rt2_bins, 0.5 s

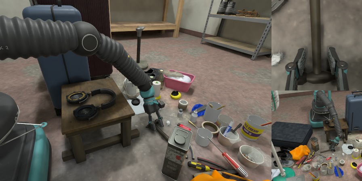R 761 60 28, 10 -56 -83, -98 -18 0, 42. Camera 420 -386 585, 36 77 -53, 91 -40 3

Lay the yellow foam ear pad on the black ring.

0 128 128 123 111 125 128 144
